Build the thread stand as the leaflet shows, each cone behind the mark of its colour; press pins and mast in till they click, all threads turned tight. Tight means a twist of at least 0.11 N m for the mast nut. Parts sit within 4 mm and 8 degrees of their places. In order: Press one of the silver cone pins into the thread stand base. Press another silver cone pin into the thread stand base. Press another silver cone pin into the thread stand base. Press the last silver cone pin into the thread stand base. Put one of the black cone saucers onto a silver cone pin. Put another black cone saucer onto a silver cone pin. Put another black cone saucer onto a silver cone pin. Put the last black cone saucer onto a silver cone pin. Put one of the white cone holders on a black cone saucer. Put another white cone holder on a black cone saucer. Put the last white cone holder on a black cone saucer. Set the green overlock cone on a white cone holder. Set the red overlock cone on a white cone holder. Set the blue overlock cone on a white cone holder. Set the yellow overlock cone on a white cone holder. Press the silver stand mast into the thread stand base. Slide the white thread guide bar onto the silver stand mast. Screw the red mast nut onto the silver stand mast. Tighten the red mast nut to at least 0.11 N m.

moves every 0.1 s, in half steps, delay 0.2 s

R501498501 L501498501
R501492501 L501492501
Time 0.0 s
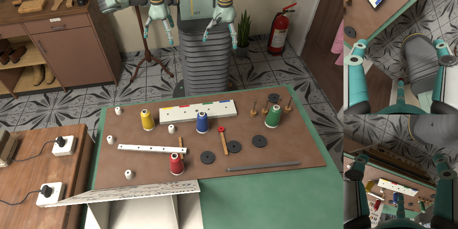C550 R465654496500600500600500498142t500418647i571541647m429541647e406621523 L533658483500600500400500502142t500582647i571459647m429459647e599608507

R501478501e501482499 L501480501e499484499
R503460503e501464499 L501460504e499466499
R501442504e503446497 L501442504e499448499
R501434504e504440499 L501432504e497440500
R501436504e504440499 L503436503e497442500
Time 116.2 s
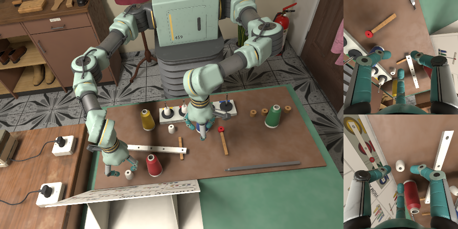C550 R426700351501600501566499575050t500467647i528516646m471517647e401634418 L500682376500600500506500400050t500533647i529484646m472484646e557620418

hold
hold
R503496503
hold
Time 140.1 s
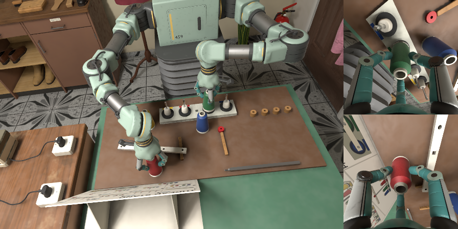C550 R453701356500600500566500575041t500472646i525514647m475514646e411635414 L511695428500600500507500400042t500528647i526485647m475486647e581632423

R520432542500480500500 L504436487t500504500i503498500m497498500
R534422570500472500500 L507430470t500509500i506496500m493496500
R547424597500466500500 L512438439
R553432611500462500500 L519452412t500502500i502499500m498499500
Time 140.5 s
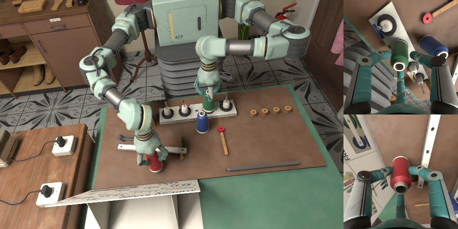C550 R455694360500600500561500580040t500472646i524514647m475514646e410632414 L512688427500600500507500400050t500533647i529483647m472484647e581628423

R557442618500460500500 L523470391t500505500i505497500m494497500
R559446620501460499500 L525486381t500505500
R559450623503460500500 L525498381500502500500
R559452623503460500500 L523504388i502499500
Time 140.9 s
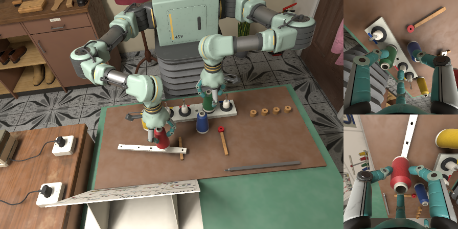C550 R463683378500600499542501591040t500472646i524514647m475514646e404624417 L514680412500600500507500400063t500540647i534480647m466480647e583621425

R559456625501460501500 L521506411
R560458627500462500500 L514506438
R560460627501462499500 L508502466
R560462627501462499500e551488485
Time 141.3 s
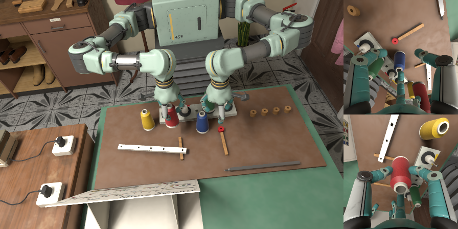C550 R473676399500600499519501598040t500472646i524514647m475514646e405619417 L518681393500600501506501400069t500543647i537479647m463479647e582620424

R559464620503466500500
R553470611503476500500 L500498503
R542476586503486500500
R527484558
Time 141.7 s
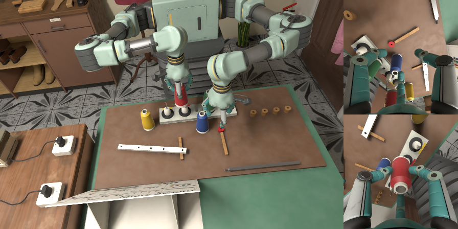C550 R484670420500600499498501600040t500472646i524514647m475514646e413616415 L519681390500600501506501400069t500543647i537479647m463479647e580620424

R514490531
R506494514500500500500
hold
hold
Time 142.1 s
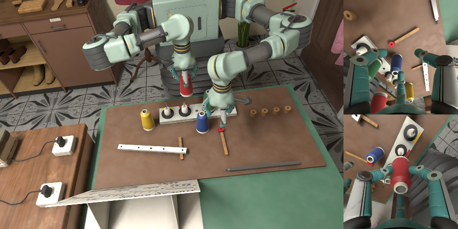C550 R488667429500600500494500600040t500472646i524514647m475514646e421614413 L519681390500600500506500400069t500543647i537479647m463479647e580620424

R499498501m514494495
hold
hold
R499498501
R497498500 L497498503
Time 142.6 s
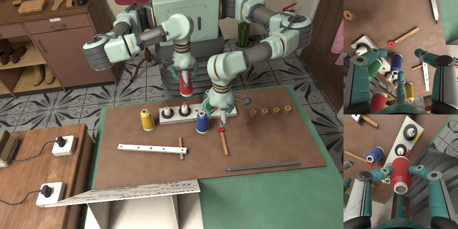C550 R488667429500600500494500600040t500472646i524514647m476514646e421614413 L519682390500600500506500400069t500543647i537479647m463479647e581620424

hold
hold
hold
hold
hold
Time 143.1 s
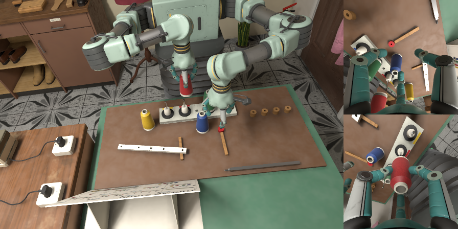C550 R488667429500600500494500600040t500472646i525514647m476514646e421614413 L518682390500600500506500400069t500543647i537479647m463479647e580620424

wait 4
R484504493
R470512485
R470520485
R483522492 L499496501
R494524500
R500526503
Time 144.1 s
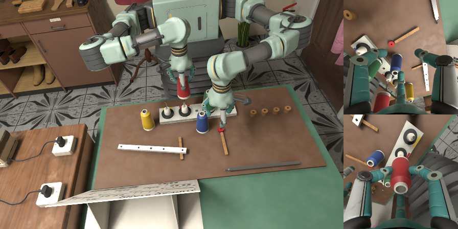C550 R485669427500600500494500600040t500472646i525514647m476514646e416616414 L519682390500600500506500400069t500543647i537479647m463479647e580620424

R501534504
R500544503 L500498503
R500558503
R499568501
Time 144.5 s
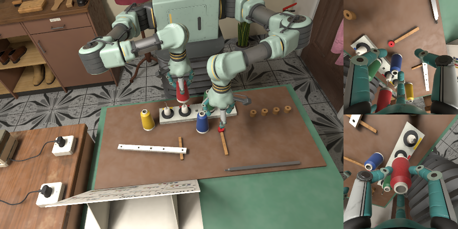C550 R484674426500600500494500600040t500472646i525514647m476514646e416619413 L519681390500600500506500400069t500543647i537479647m463479647e580620424

R500574503
R500572503
R500558503
R500542503t500508497i489494496m510495497
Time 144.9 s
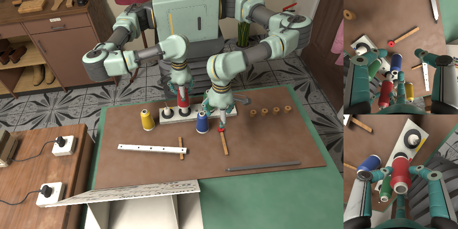C550 R484685426500600500494500600040t500472646i525514647m476514646e416627413 L518681390500600500506500400069t500543647i537479647m463479647e580620424

R500522503t500503499i496498499m503498499
R500504503t500499500i501500500m499500500
R500478503t500498500i502501500m498501500
R500452503t500497500i503501500m498502500
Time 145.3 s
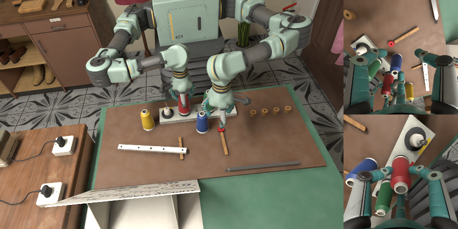C550 R484694426500600500494500600041t500472646i525514647m475514647e416633412 L518682390500600500506500400069t500543647i537479647m463479647e580620424

R499422501500502500500t500496500i503502500m497502500
R493406499500506500500i503502500m497502500 L497498506
R470414493500512500500t500489500i509506500m490505500 L482500519500510500500
R443434483500520500500 L461504537500520500500
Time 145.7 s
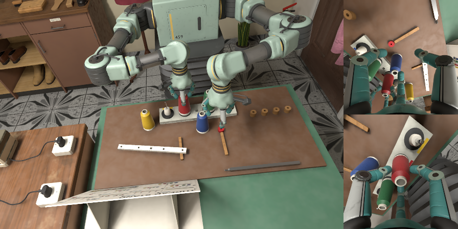C550 R484688426500600500494500600048t500468647i528516647m473516647e416629412 L518682390500600500506500400069t500543647i537479647m463479647e580620424

R408466474500526500500 L437506556500532500500
R385490465500532500500m497502500 L423508567500538500500
R374512463500534500500 L424508566500534500500
R372522461500534500500 L438508554500524500500
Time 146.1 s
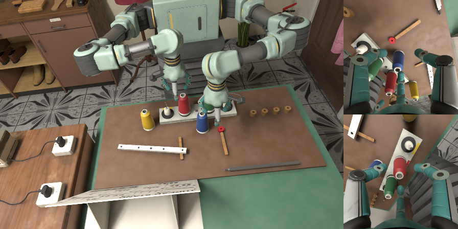C550 R477676424500600499504501600068t500458647i536521647m464520647e407621416 L514682395500600500497500400069t500543647i537479647m463479647e578620423

R380530463500532500500 L465504533
R388532465500530500500 L489500514
R409528472500522500500
R433522479
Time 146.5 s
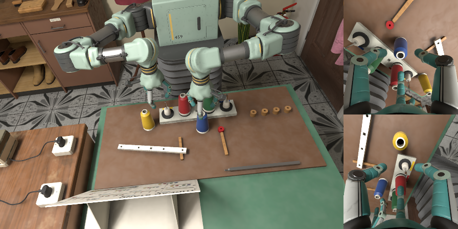C550 R455679417501600500523500597070t500457647i537522647m463521647e385624427 L502684404501600500481500402069t500543647i537479647m463479647e570621420

hold
R489502497
R503496503
L504498501
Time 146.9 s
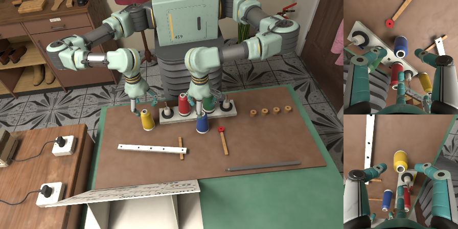C550 R441684413501600500533500595070t500457647i537522647m463521647e375627436 L502684405500600500481500402069t500543647i537479647m463479647e570621421

hold
hold
hold
hold
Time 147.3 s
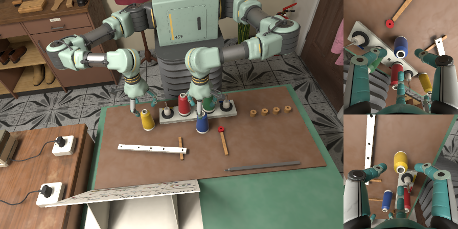C550 R441684413501600500533500595070t500457647i537522647m463521647e375627436 L502684404500600500481500402069t500543647i537479647m463479647e571621421

hold
hold
R506496503
L503496503
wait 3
L503520503499502501500t500496500i496502500m504502500
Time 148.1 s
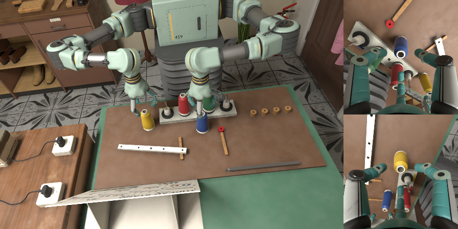C550 R442684413501600500533500595070t500457647i537522647m463521647e375627436 L503684404500600500481500402069t500543647i537479647m463479647e571621421

L503544503t500495500m505502500
L503570503t500498500i499501500m502501500
L501578501t500496499i495503499m506503499
L501572501t500498500i498501500m502501500
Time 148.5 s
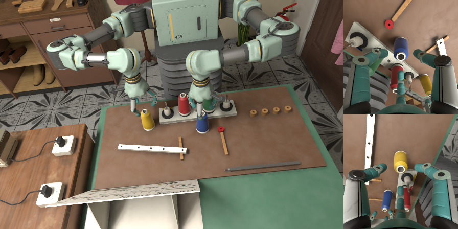C550 R442684413501600500533500595070t500457647i537522647m463521647e375627436 L503688404500600500480500402062t500539647i534480647m466480647e571623420

L503556503t500496499i495503499m505503499
L503532503t500497500i498501500m503502500
Lt500496500i496502500m504503500
L501502501t500496500m504502500
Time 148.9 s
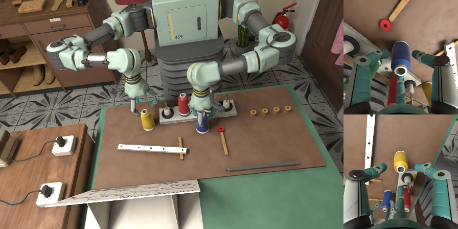C550 R442684413501600500533500595070t500457647i537522647m463521647e375627436 L503700404500600500480500402055t500536646i530482646m470482646e571631420

Lt500496500i497502500m504502500
Lt500496500i497502500m504502500
Lt500496500i497502500m504502500
Lt500499500i497502500m499500500
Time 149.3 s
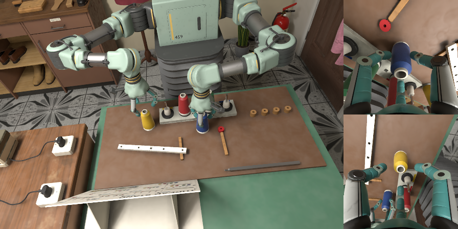C550 R442684413501600500533500595070t500457647i537522647m463521647e375627436 L503701404500600500480500402046t500531646i527484646m474485647e571632420

Li500500501m501501500
Lt500496499i495503499m507504498
L503494503t500491497i490506496m512507495
L503472503t500488496i486508494m515509494
L503442503500498500500
L503404503499494501500
L506378508500490500500
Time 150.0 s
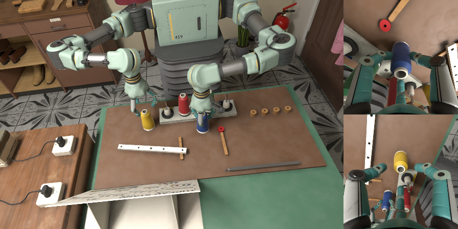C550 R442684413501600500533500595070t500457647i537522647m463521647e375627436 L503701404500600500480500402041t500529646i525486646m476486646e571632420

L513362518500486500500
L524360530500484500500
L539372546500482500500e538430527
L557386562500480500500
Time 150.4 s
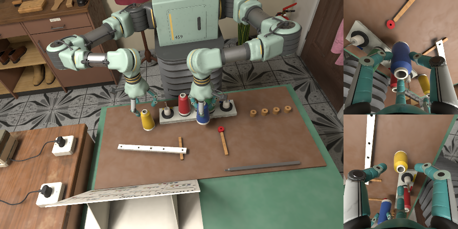C550 R442684413501600500533500595070t500457647i537522647m463521647e375627436 L504683405500600500485500401040t500529646i524486646m476486646e572620421

L573416583500480500500
L584446594500480500500
L587488600503482500500
L581520591503484500500
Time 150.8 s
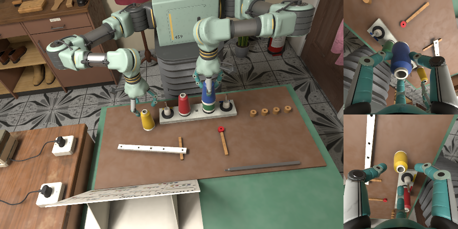C550 R442684413501600500533500595070t500457647i537522647m463521647e375627436 L512663414499600499496499400040t500529646i524486646m476486646e581609427

L560540567
L537542542
L514528520
hold
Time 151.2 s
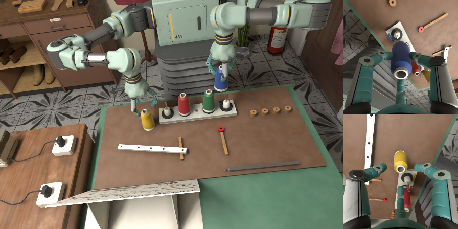C550 R442684413501600500533500595070t500457647i537522647m463521647e375627436 L525664429499600499505499400040t500529646i524486646m476486646e595611433

L500502503
R500498503
hold
hold
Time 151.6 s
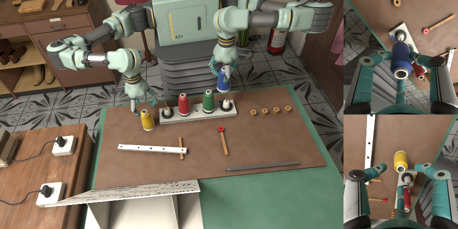C550 R442684413501600500533500595070t500457647i537522647m463521647e375627436 L527667431499600500506500400040t500529646i524486646m476486646e597614434

hold
Lm513509495
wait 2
R500520503500500503500t500503500i497498500m503498500 L517504494
R501542501t500505500i495497500m505498500 L531510488
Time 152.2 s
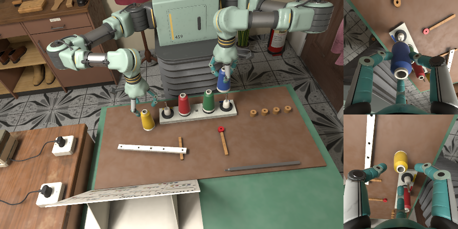C550 R442684413501600500533500595070t500457647i537522647m463521647e375627436 L527668431499600500506500400040t500529646i524486646m476486647e597614434

R501568501t500505500m505498500 L532518487
R503576500i496497499m504498499 L520522494
R500570503t500507499i491495498m509495498 L506524500
R499556504t500504500i496498500m503498500 L500526503
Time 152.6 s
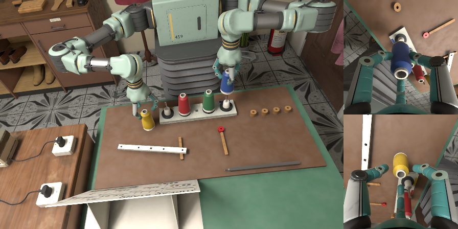C550 R442691413500600500533500595060t500462647i532519647m467519647e376630435 L531670429499600500506500400040t500529646i524486646m476486647e601615436

R500532503t500505500i497498500m503498500 L499532501
Rt500504501i497498501m503498501 L500542503
R501502501t500504500 L503558503
Rt500505500i496498500m503498500 L503570503
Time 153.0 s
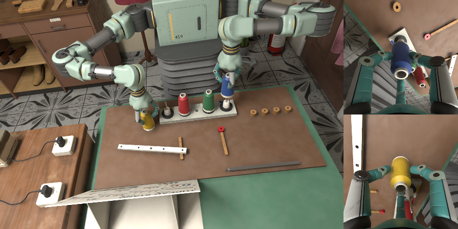C550 R442701413500600500533500595048t500468646i527516646m472516646e376636435 L531675429499600500506500400040t500529646i524486646m476486647e601618436

Rt500505500i498499500m500499500 L503574503
Rt500501499i498499499m502499499 L501572504
Rt500504498i493496497m507496498 L501558504
Rt500508497i487492495m513493496 L501542504t500492497i491505496m510507496
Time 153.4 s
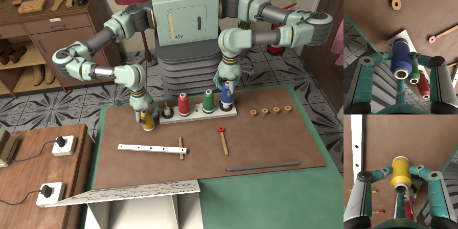C550 R442701413500600500533500595043t500472647i525515647m474515647e376636435 L532687429499600500506500400040t500529646i524486646m476486647e602626435

Rt500511496i485491494m515491494 L501522501t500497499i497502499m503502499
R500494503 L500504503t500501500i501500500m499500500
R503472503500496500500i486493494 L500478500500496500500t500502500i502499500m498499500
R504444504500490500500 L500456500500490500500t500503500i503498500m498498500
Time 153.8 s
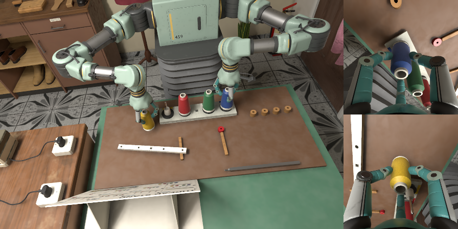C550 R442701413500600500533500595040t500472646i524513646m475514646e376636435 L532694429499600500506500400042t500529646i525486646m475486647e602632435

R514410508500482500500 L501440496500472500500t500504500i503498500m497498500
R524388515500476500500 L503436491500452500500t500507500i507496500m492496500
R543378525500470500500 L505438475500432500500t500506500m493496500
R557380534500468500500 L508446458500420500500t500499500i500500501m501501499
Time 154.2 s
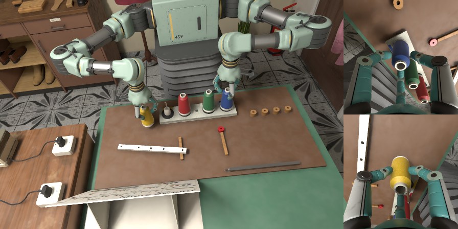C550 R443692413500600500526500596040t500472646i524513646m475514646e376632435 L532688429499600500515500401049t500534646i528484646m472484647e602629435

R571392542500468500500 L509458442500416500500t500494499i493504499m509505498
R582406547500468500500 L511468435500414500500t500498500i498501500m503502500
R591428553500470500500 L511480429499414499500t500499500i497501499m502501500
R591452556500474500500 L512488428499414499500t500494499i493504498m506503498
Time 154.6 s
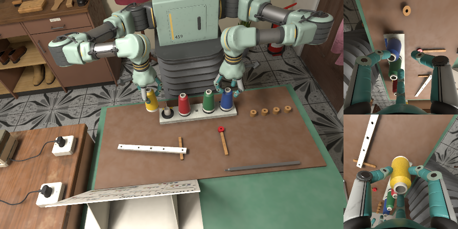C550 R452672419500600499508501600040t500472646i524513646m475514646e382620430 L533679421499600500557500418049t500533646i528484646m473485646e602625435

R572484546501482501500 L511496426500414500500t500499500i499501500m502501500
R547508532 L511500426500414500500t500496499i494503499m506503499
R521514515501498499500 L509504428500414500500t500502501i503498501m496498501
L509508428499414499500t500501501i503498501m496498501
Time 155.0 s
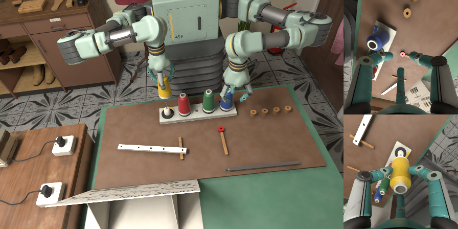C550 R467665427499600499494501600040t500472646i524513646m475514646e397613422 L535677409500600500590501456042t500531646i525486645m476486645e600626434

L509510428499414499500
L509512428499414499500
R500498503 L509514428499414499500
L511518429500414500500
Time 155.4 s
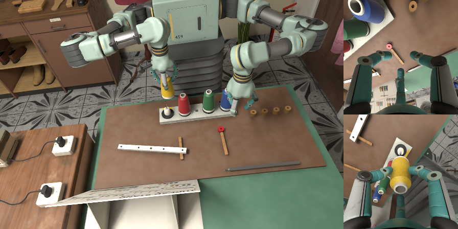C550 R468667428500600500494500600040t500472646i524513646m475514646e400615420 L536679396500600500600500506047t500532647i527484646m473485646e597629432

L511518429499414499500
L511520429499414499500
L509522431499414499500
L509524431499414499500
